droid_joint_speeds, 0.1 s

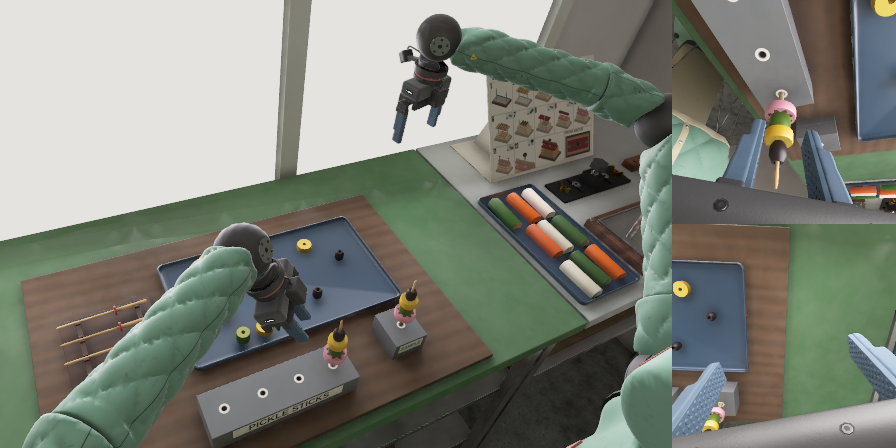R joints 131 50 -112 95 -64 98 -138, 762 -336 1198, 0 0 -100, 0 -100 0, 110. L joints 125 50 -115 119 138 -72 100, 587 132 1055, -30 -38 -87, 70 -71 7, 34. Torso joints 542. Base. Camera 208 533 1809, 48 -56 -67, -68 -72 12

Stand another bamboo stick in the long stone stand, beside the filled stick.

[0.00, 0.00, 0.00, 0.01, 0.00, 0.00, 0.00, 0.00, -0.14, 0.11, 0.10, -0.09, -0.19, -0.10, -0.83, 0.72, 0.004, 0.000, 0.000, 0.00]
